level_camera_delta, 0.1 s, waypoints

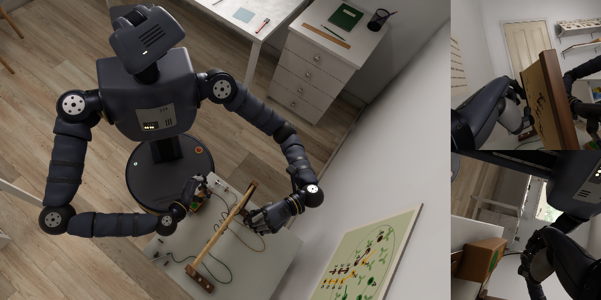R 26 971 324, 88 39 29, -24 -16 96, 8, tips 17 31 106, 18 63 108, 7 44 74, -10 40 65, -21 40 59. L 133 822 173, -81 57 -13, 42 72 55, 8, tips 18 -30 106, 18 -63 108, 6 -43 74, -10 -40 66, -21 -39 60. Base. Camera 1791, 8 89 44, 100 -9 0

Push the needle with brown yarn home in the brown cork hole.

R496497499499500500501t500500500i499500500m500500500r500500500l500499501 L500500500500500500501t500500500i500500500m500500500r500500500l500500500
